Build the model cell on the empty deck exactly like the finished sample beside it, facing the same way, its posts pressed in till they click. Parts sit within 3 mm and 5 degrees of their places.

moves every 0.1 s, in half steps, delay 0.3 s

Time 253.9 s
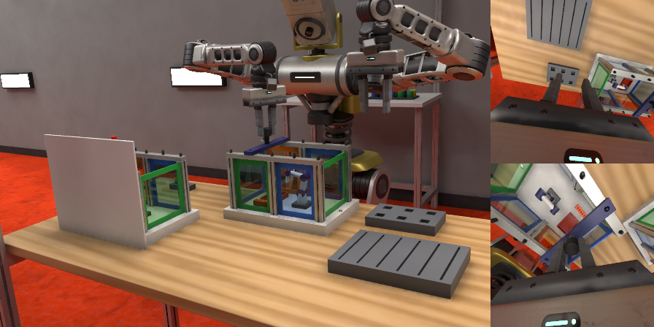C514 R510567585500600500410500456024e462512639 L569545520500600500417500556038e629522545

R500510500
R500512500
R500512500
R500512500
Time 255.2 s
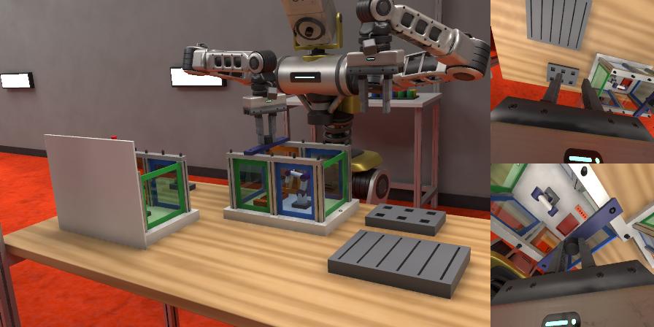C514 R510571585500600500410500456024e462515639 L569545520500600500417500556038e629522545

R500500500500500500515
hold
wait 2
R500496500
R500480500
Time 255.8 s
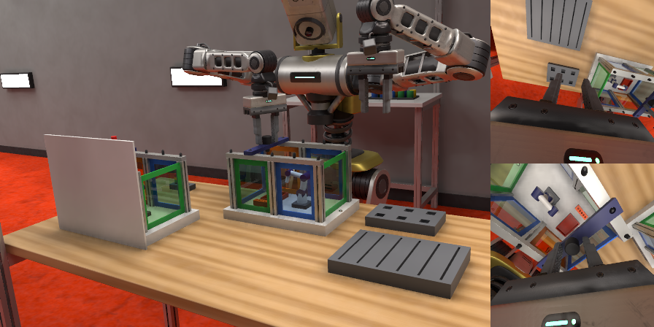C514 R510571585500600500410500456039e462515639 L569545520500600500417500556038e629522545

R499460502
R494448504
R489448509
R479470520
R466496533
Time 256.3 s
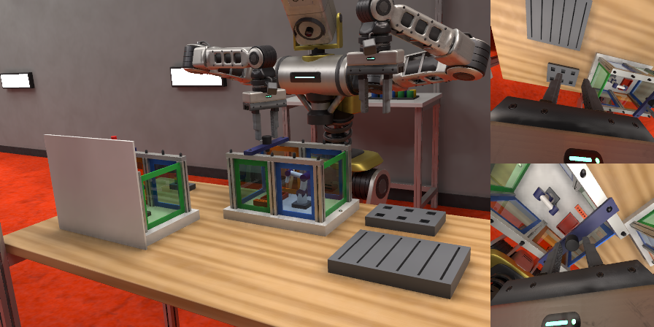C514 R510565586500600500410500456039e462511640 L569545520500600500417500556038e629521545

R450516549
R437526561500500500492
R429532569
R422536575
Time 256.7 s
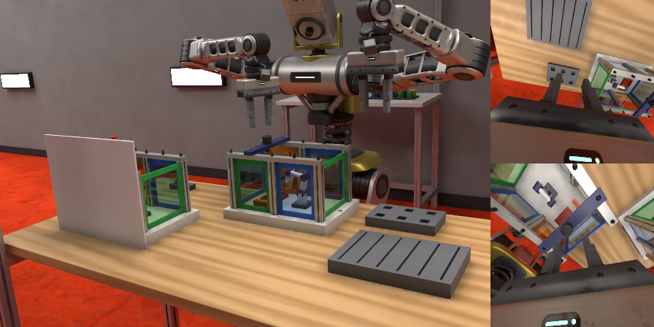C514 R504561591500600500410499456039e456511648 L569545520500600500417500556038e629522545

R419538579
R419536579
R419536579502500501500e479522609
R420536577
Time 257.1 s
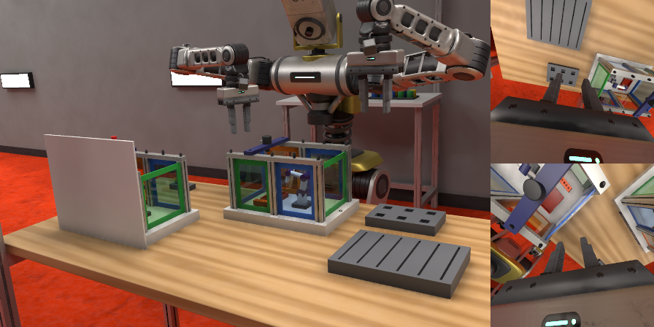C514 R488568607500600499410499456031e445517669 L569545520500600500417500556038e629522545

R420536577
R419536579
R419536579
R419536579
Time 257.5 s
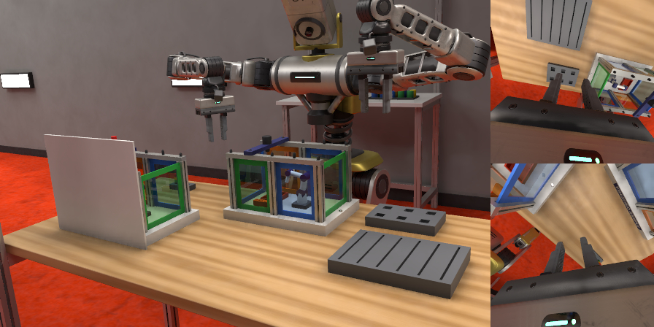C514 R470576624500600499410499456031e441523694 L569545520500600500417500556038e629522545

R417536578
R420536575
R429536567
R439538558
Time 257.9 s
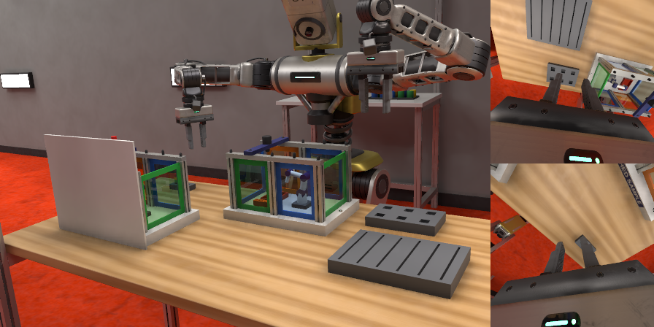C514 R451584642500600500410500456031e446530716 L569545520500600500417500556038e629522545

R456540544
R472544529
R485544512
R495540503
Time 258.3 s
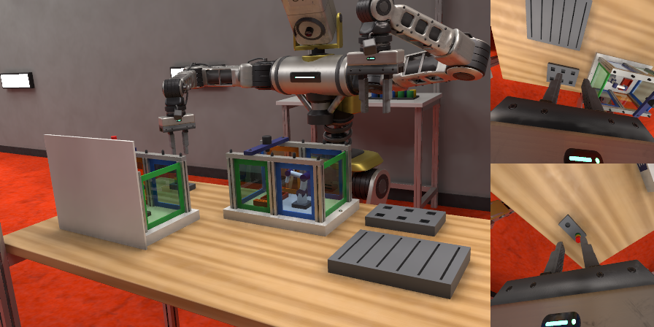C514 R436593656500600500410500456031e451533727 L569545520500600500417500556038e629521545

R500524500
hold
hold
hold
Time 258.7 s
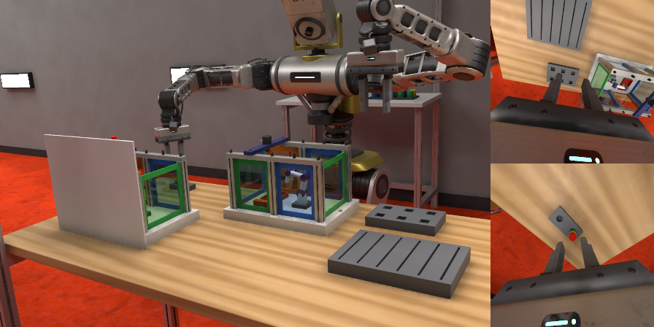C514 R434602658500600500410500456031e452534727 L569545520500600500417500556038e629521545

R498514499
R498528499
R497538501
R498542499
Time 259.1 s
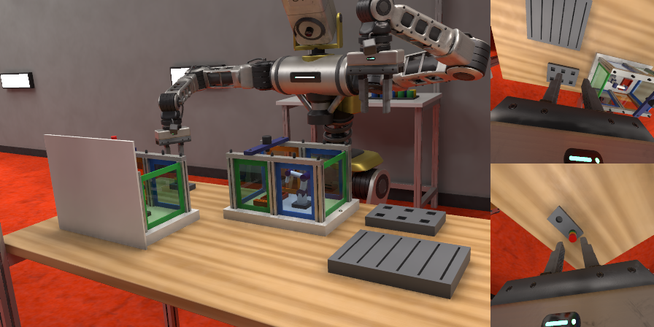C514 R433603658499600500410499456031e451534727 L569545520500600500417500556038e629521545

R500540500e492500491
R500532500
R500516500500500500500
hold
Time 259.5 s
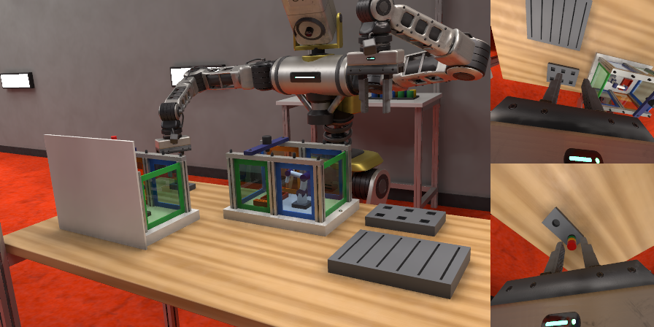C514 R433612658500600500410500456031e450535725 L569545520500600500417500556038e629522545

hold
R500498500500500500469
hold
hold
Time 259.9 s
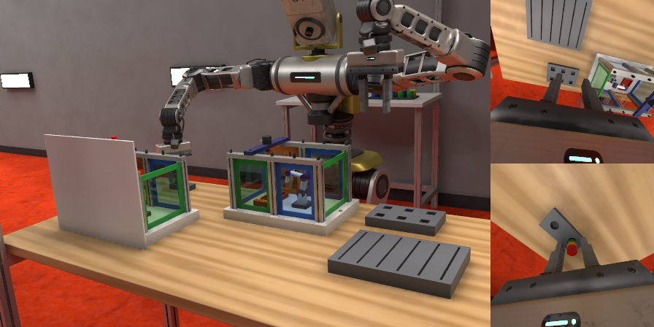C514 R433614658500600500410500456031e450535724 L569545520500600500417500556038e629522545

hold
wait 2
R500480500
R503460497
R519444487
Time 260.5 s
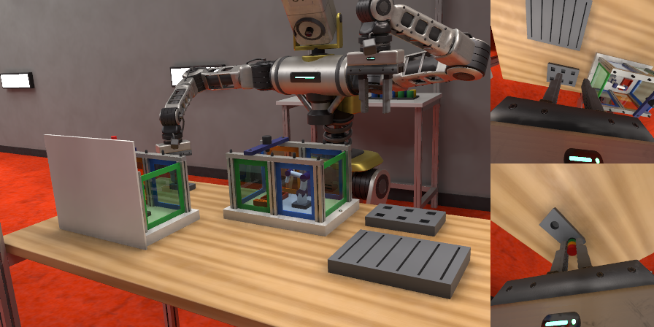C514 R433614658500600500410500456016e450535724 L569545520500600500417500556038e629522545

R540436475
R561436461
R577440452
R585444446
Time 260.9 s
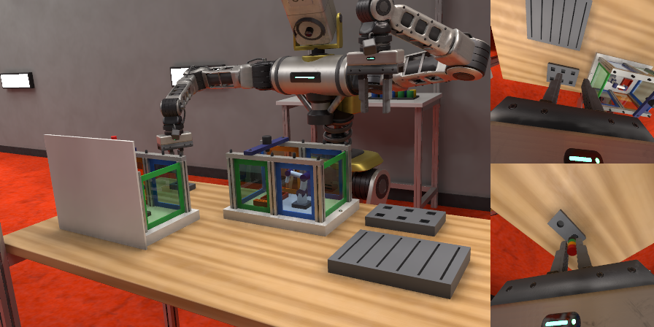C514 R438602655500600500410500456016e450533725 L569545520500600500417500556038e629522545

R588446445
R588446445e473474428
R588444445e475464422
R588446445
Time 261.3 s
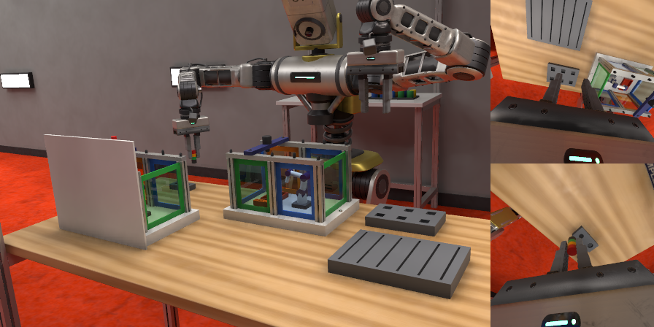C514 R456590644499600500410499456016e446531715 L569545520500600500417500556038e629522545

R588446445
R588444445
R588446445
R588446445
